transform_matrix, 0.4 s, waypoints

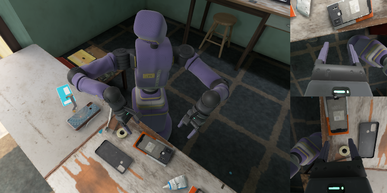R 420 -125 110, 29 38 -88, 80 -60 1, 50. L 458 93 110, 23 -42 -88, -89 -46 -1, 50. Camera 772 -109 759, -62 6 -79, 9 100 0
right matrix: 0.521 0.802 0.291 0.420 0.709 -0.597 0.375 -0.125 0.475 0.011 -0.880 0.110; gripper: 0.050
left matrix: 0.401 -0.887 0.229 0.458 -0.779 -0.462 -0.424 0.093 0.481 -0.008 -0.876 0.110; gripper: 0.050

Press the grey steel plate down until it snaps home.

done
